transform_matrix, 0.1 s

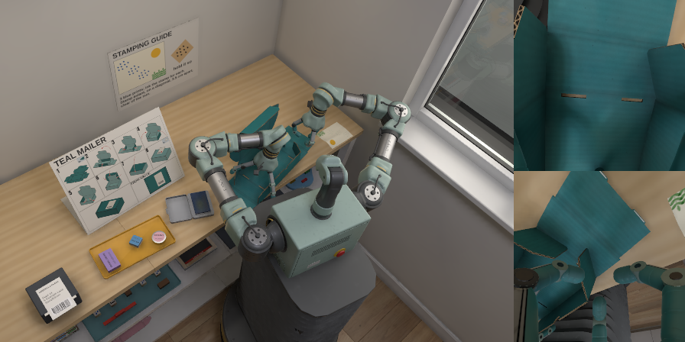R 435 -235 927, -1 18 -98, -78 -61 -10, 40, tips 0 -28 133, 24 14 132, -24 14 132. L 368 11 866, 0 22 -98, 46 87 20, 142, tips 0 108 128, 95 -55 129, -96 -55 128. Base. Camera -522 665 2360, 49 -36 -79, -46 -88 11
right matrix: 0.622 -0.783 -0.015 0.435 -0.768 -0.614 0.181 -0.235 -0.151 -0.101 -0.983 0.927; gripper: 0.040; thumb: 0.000 -0.028 0.133; index: 0.024 0.014 0.132; middle: -0.024 0.014 0.132
left matrix: -0.888 0.459 0.001 0.368 0.448 0.866 0.220 0.011 0.101 0.196 -0.975 0.866; gripper: 0.142; thumb: 0.000 0.108 0.128; index: 0.095 -0.055 0.129; middle: -0.096 -0.055 0.128
base: 0.000 0.000 0.000

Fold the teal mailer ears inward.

right matrix: 0.498 -0.867 -0.031 0.437 -0.849 -0.494 0.189 -0.242 -0.179 -0.068 -0.981 0.926; thumb: 0.000 -0.028 0.132
left matrix: -0.887 0.458 -0.049 0.366 0.426 0.856 0.293 0.016 0.176 0.239 -0.955 0.855; thumb: 0.000 0.111 0.124; index: 0.094 -0.054 0.130; middle: -0.078 -0.044 0.142
